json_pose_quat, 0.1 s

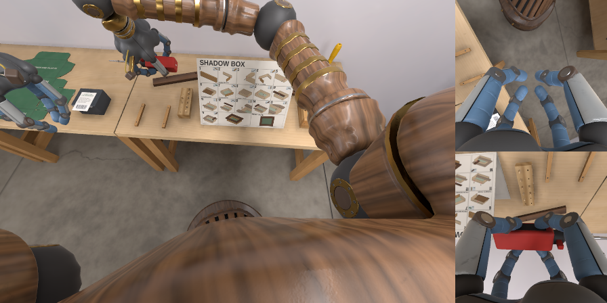R 707 89 302, 38 -18 -91, 86 44 27, 49, tips 0 -37 177, 30 -8 175, -8 32 174, -36 3 177. L 493 390 338, -27 -6 -96, -96 -9 28, 28, tips 0 24 178, 24 0 179, 0 -24 179, -24 0 178. Base. Camera 96 -12 742, 40 -11 -91, -26 -97 0
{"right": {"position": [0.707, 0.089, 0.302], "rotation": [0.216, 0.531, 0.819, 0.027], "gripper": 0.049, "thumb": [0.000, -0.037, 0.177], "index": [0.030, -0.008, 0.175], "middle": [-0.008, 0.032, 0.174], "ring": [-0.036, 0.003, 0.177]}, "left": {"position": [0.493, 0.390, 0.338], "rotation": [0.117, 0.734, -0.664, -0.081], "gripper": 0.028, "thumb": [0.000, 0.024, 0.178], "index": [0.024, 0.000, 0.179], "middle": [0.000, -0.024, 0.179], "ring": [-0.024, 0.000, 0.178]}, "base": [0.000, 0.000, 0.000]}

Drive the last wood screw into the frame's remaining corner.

{"right": {"position": [0.684, 0.094, 0.309], "rotation": [0.174, 0.589, 0.788, 0.035], "gripper": 0.034, "thumb": [0.001, -0.008, 0.161], "index": [-0.009, 0.002, 0.148], "middle": [-0.002, -0.006, 0.149], "ring": [0.008, -0.007, 0.149]}, "left": {"position": [0.495, 0.386, 0.339], "rotation": [0.125, 0.759, -0.634, -0.084], "gripper": 0.029, "thumb": [0.000, 0.023, 0.178], "index": [0.023, 0.000, 0.179]}}
